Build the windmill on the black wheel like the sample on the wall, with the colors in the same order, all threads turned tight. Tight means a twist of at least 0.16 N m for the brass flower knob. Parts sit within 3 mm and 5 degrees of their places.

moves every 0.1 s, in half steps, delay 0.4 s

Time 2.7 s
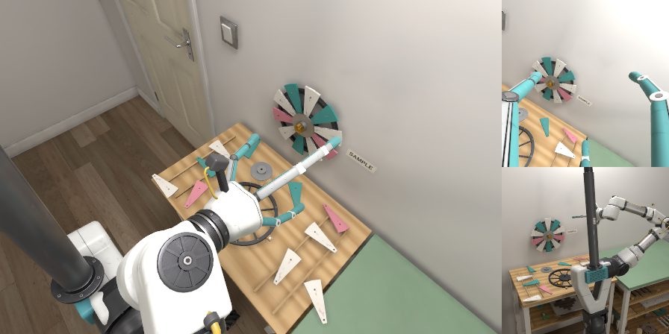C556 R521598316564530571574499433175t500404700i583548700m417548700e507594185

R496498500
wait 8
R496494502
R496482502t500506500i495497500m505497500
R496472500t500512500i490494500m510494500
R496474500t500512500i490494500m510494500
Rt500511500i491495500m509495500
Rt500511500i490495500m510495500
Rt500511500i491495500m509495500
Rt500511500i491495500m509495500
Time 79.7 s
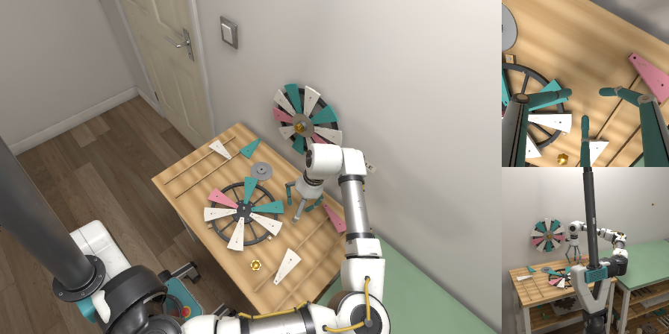C556 R544705342492600496555501416058t500465699i531518699m469517699e553647257

R544498525504608500500
R545498522504608500500
R544500525506606499500
R544500525506606499500
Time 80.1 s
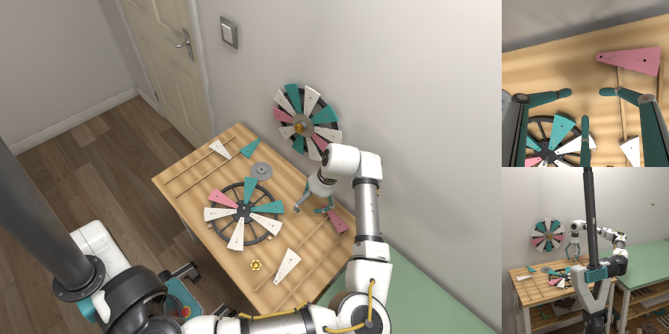C556 R553705347490599504494503400058t500465699i531518699m469517699e553647256

R542500526505606497500
R542500526504606498500
R540502527504606498500e496490524
R539504525504602498500
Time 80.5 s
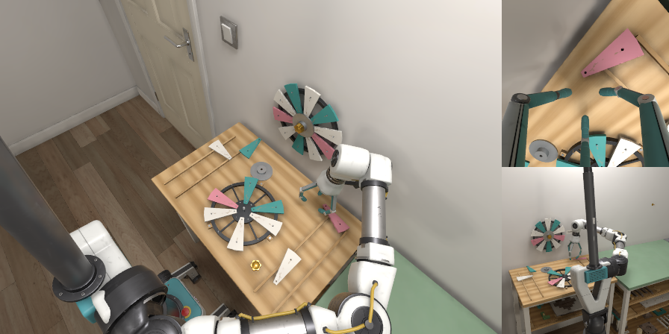C556 R561706352494599511434505425058t500465699i531518699m469517699e553647256

R534504523503590496500
R525504519503574496500
R517506512503552496500
R507504505501530497500
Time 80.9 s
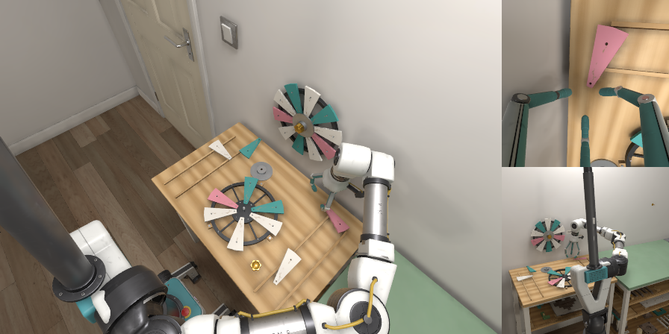C556 R570706357503599514402507479058t500465699i531518699m469517699e553647259

hold
R498498501499504498500
hold
hold
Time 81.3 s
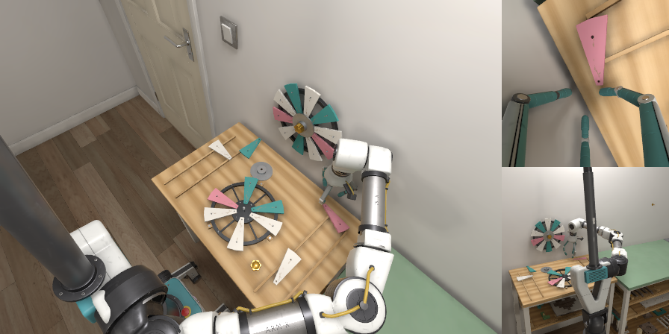C556 R576708360512599512404508526058t500465699i531518699m469517699e552645263

R497498499500500500500
hold
R497504499m500500501
R497512499
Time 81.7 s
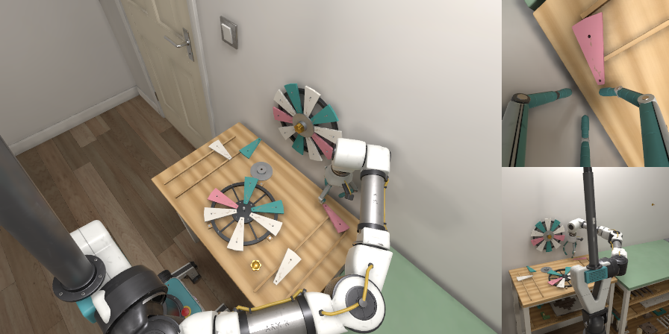C556 R576708360513598512406509532058t500465699i531518699m469518699e552645264

R497520499
R497522499
R500516496
R505508488
R509502482
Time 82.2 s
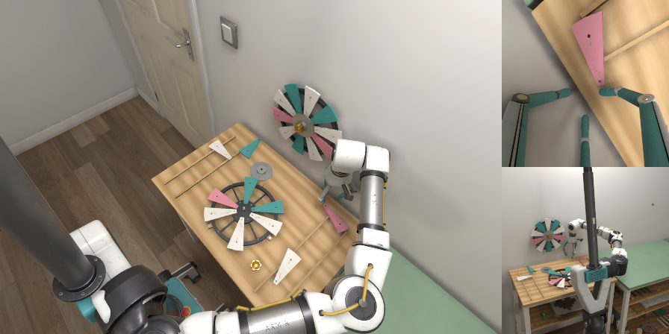C556 R576710360513598512406509532058t500465699i531518699m469518700e552646264

R512498479
R509498482
Ri504495501
R501492493i505495501
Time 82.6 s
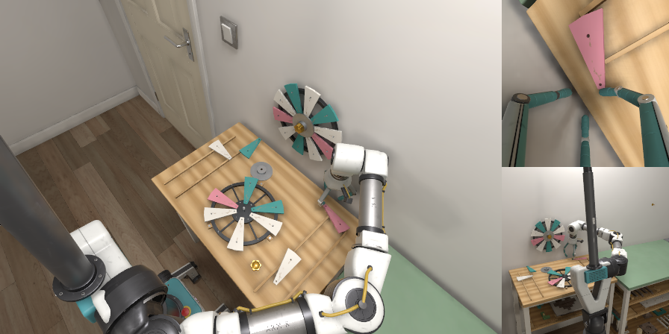C556 R577713359513598512406509532058t500465699i530519699m469518700e552647263

R500482496i506494501
R497476495500492500500i508494501
R493480490498476501500i508493501
R488486481498456501500i509492501
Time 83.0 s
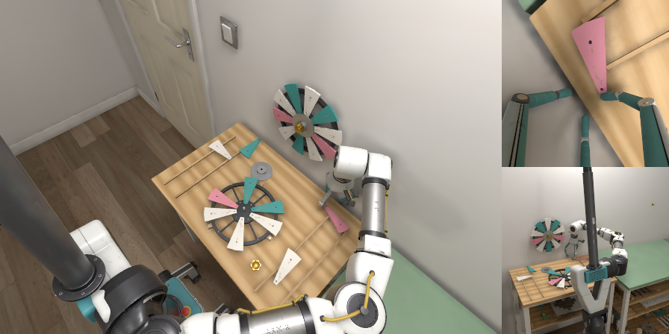C556 R578713357513598512406508532057t500465699i524524699m469518700e552647261

R484490472496434502500
R481490462496416502500i512490501
R481490454496402502500i516487501
R485494447496394502500i523485502
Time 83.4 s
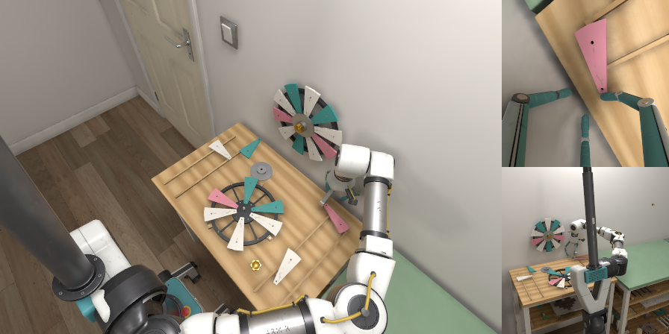C556 R577709357511598513404508525058t500465699i524525699m469518700e552647260

R482492451497390504500i508496500
R478488457495392503500i497503500
R481488458494392501500i494504500
R484488459494392501500e499494494
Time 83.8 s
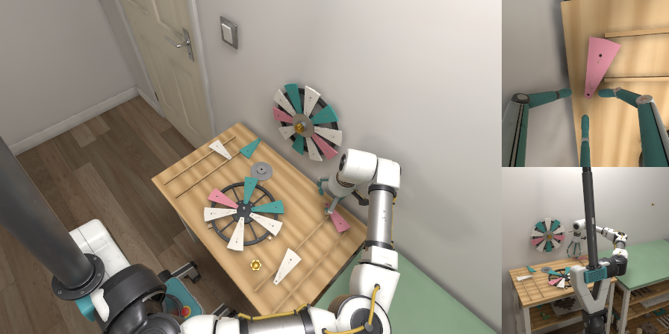C556 R574708351503599515403507477058t500465699i533515700m469518700e553648254

R487492457496392500500
R493492454496394500500
R496494453495394498500
R501496453496394497500
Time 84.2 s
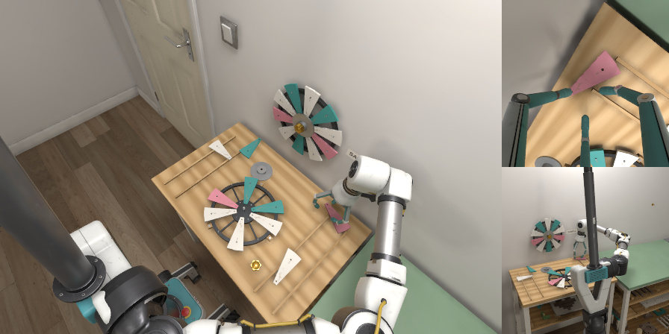C556 R571707343493599511437504422059t500465699i532517700m469518700e553649249

R506496454496394497500
R512498458496394497500
R520498463496394496500
R529502474497394495500
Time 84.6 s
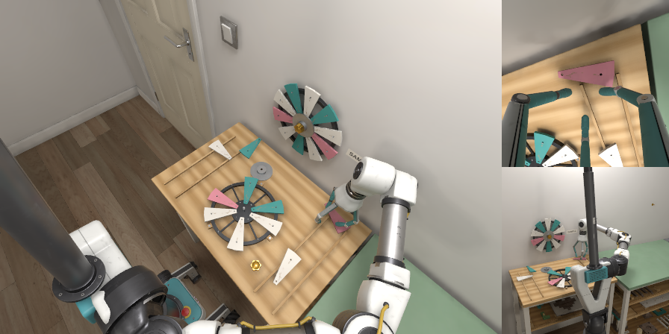C556 R570706334489599502496502400058t500465699i531517700m469518700e553647248

R536502486499394494500
R538504501500396496500
R536504513500402496500e499492521
R529504517500414496500
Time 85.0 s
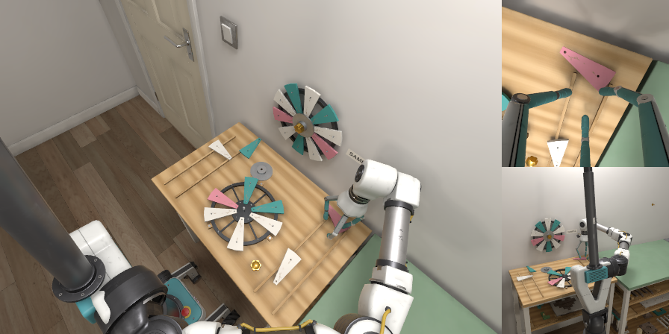C556 R573706327493600494557499418058t500465699i531517700m469518700e553647246

R522502516500432496500
R513500512501454497500
R506498508501476497500
hold
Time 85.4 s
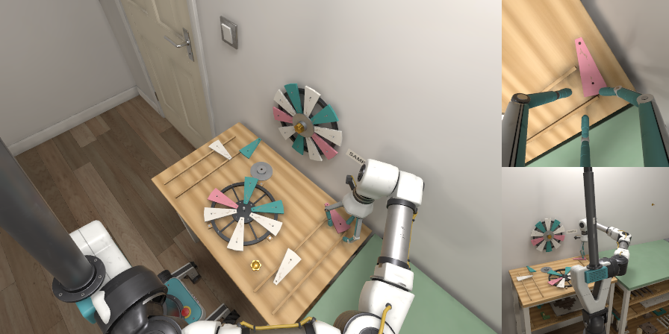C556 R580708327500600492594497465058t500465699i531517700m469518700e553646248

R497496499500498500500
hold
hold
hold
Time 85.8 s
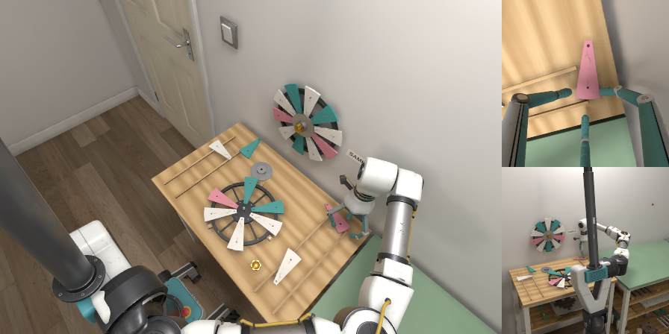C556 R583708329504600492600496491058t500465699i531517700m469518700e553645249

hold
hold
R496496500
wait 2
R495500494505514488500
R495506489507526479500
R493510486507532474500
R495514489505526479500
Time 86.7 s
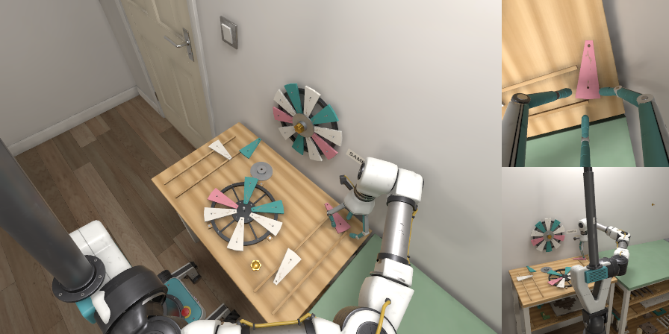C556 R583708329503600492600496491058t500465699i531517700m469518700e553645249

R496518496
R497520499502506495500
R503512501
R509506504
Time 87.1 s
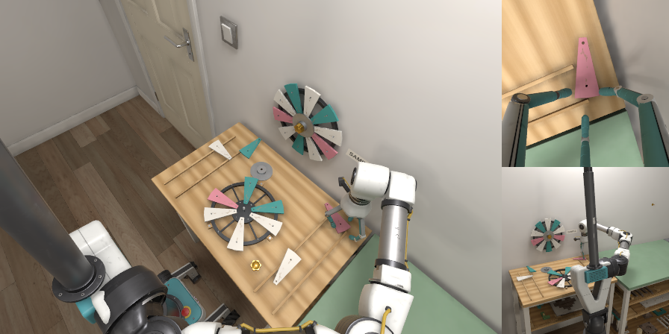C556 R583709327512599495597487480058t500465699i531517700m469518700e553645245

R514498506
R513498507
R509496504
R503494501
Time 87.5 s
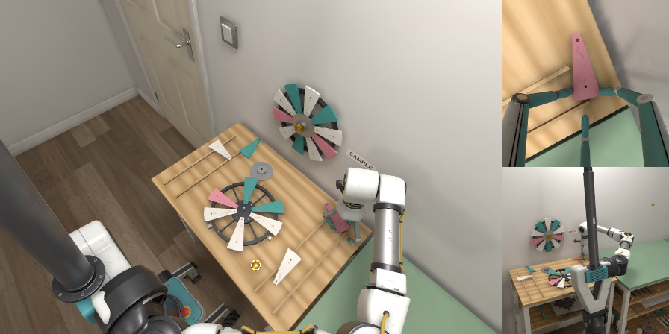C556 R583712327517598495595483473058t500465699i531517700m469518700e553646243

R497484499
R495474498500498500500
R495470503502492504500
R495474507503482510500
